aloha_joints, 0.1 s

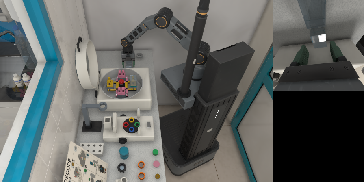R joints -42 47 93 15 47 52, 394 346 90, -19 7 -98, -35 -94 0, 65. Torso joints 557. Base. Camera -785 834 1228, 60 -28 -75, -43 -90 0
[-0.731, 0.820, 1.622, 0.253, 0.814, 0.907, 0.69, 0.557, 0.000, 0.000, 0.000]

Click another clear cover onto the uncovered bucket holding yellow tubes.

[-0.733, 0.833, 1.632, 0.259, 0.790, 0.901, 0.69, 0.557, 0.000, 0.000, 0.000]
